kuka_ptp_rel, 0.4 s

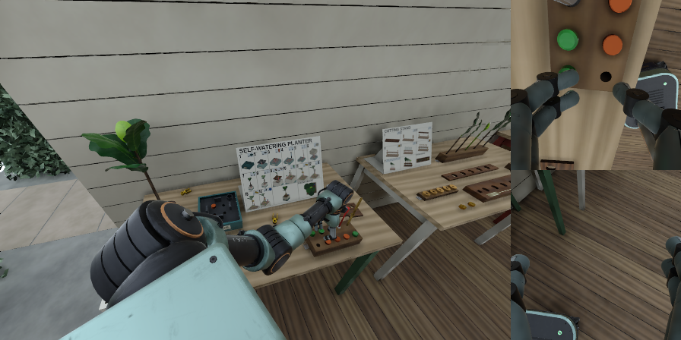R joints -57 12 137 0 -28 91, 306 -246 954, 78 7 -63, 17 -98 10, 126, tips 0 -75 146, 12 74 147, -12 74 147. L joints 35 2 63 2 -99 72, 590 252 916, -2 0 -100, -30 -95 1, 32, tips 0 25 146, 12 -24 146, -12 -24 147. Torso joints 833. Base. Head 53 39. Camera 102 69 1608, 46 63 -63, 80 -59 0

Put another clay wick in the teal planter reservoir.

R: PTP_REL {A1 0.01, A2 -0.05, A3 0.01, A4 0.03, A5 -0.02, A6 -0.07}
L: PTP_REL {A1 4.92, A2 -2.78, A3 -11.70, A4 -2.44, A5 7.18, A6 -1.83}
L: GRIP(32.3)
